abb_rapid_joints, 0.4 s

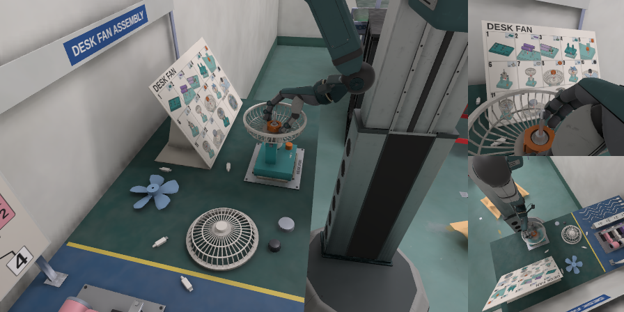R joints 101 84 127 -87 45, 20 -375 155, 33 -50 -80, -71 -69 13, 48, tips 15 15 124, 22 78 125, 4 78 125. Torso joints 939. Base. Camera 728 -350 608, -76 -16 -63, -17 98 -4
MoveAbsJ [101.3,83.9,127.3,-87.2,45.1], vmax, fine, tool0;
g_MoveTo 48.2;
Set_thumb [14.9,15.0,124.3];
Set_index [21.6,78.3,124.9];
Set_middle [3.8,78.2,125.1];
Set_torso [938.7];
Set_base [0.0,0.0,0.0];

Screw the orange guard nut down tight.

MoveAbsJ [99.2,71.4,128.7,-61.5,13.5], vmax, fine, tool0;
g_MoveTo 48.7;
Set_thumb [14.6,14.4,124.3];
Set_index [21.5,78.8,124.8];
Set_middle [3.8,77.9,125.0];
